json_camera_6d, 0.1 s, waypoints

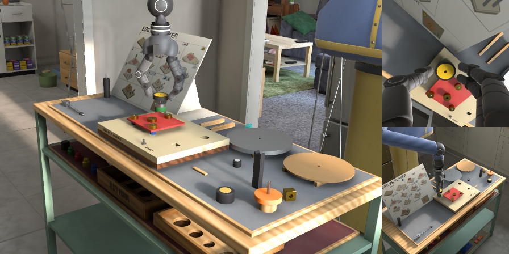R -94 -111 1436, -2 94 33, 97 10 -24, 55, tips 0 -39 176, 15 38 178, -15 39 179. Base. Camera 500, 3 -94 -33
{"arm": {"position": [-0.094, -0.111, 1.436], "rotation": [0.260, -0.314, 0.913, 0.965, 0.103, -0.240], "gripper": 0.055, "thumb": [0.000, -0.039, 0.176], "index": [0.015, 0.038, 0.178], "middle": [-0.015, 0.039, 0.179]}, "base": [0.000, 0.000, 0.000]}

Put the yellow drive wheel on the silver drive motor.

{"arm": {"position": [-0.095, -0.121, 1.432], "rotation": [0.261, -0.326, 0.909, 0.965, 0.107, -0.239], "gripper": 0.056, "thumb": [0.000, -0.039, 0.176], "index": [0.015, 0.038, 0.178], "middle": [-0.015, 0.038, 0.179]}, "base": [0.000, 0.000, 0.000]}
